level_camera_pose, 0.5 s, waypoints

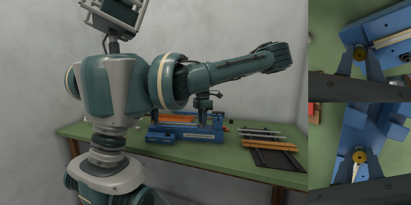R 231 294 763, 0 100 0, 24 0 -97, 24. L -14 295 835, 0 100 1, 63 0 -78, 23. Base. Camera 391, -1 23 97, 100 6 0
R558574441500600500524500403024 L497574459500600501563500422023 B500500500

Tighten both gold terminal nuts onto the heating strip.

R558574441500600500433500425018 L497574458500600500471500404018 B499500500
